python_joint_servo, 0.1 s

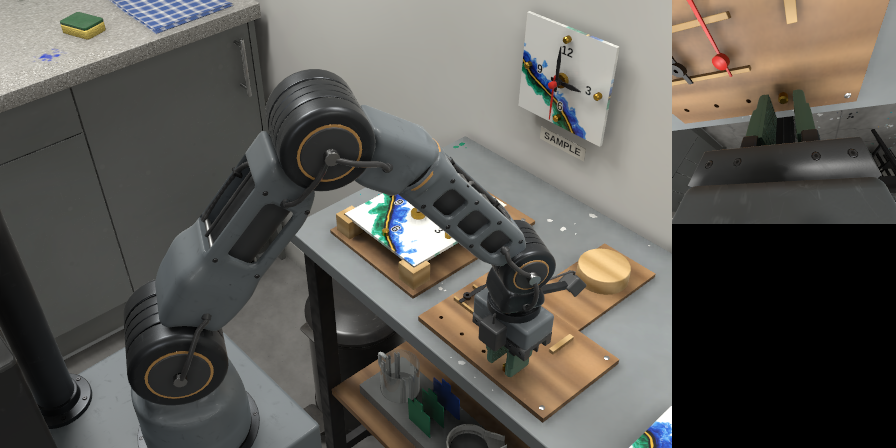R joints 26 31 110 0 39 -23, 451 -187 889, 0 0 -100, -5 -100 0, 24. Torso joints 503. Camera -171 -634 1747, 47 62 -63, 76 -64 -6
arm.servo_j([0.446, 0.547, 1.917, 0.001, 0.674, -0.400])
arm.gripper.move(0.024)
torso.move(0.503)

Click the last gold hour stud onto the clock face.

arm.servo_j([0.443, 0.557, 1.915, -0.001, 0.666, -0.396])
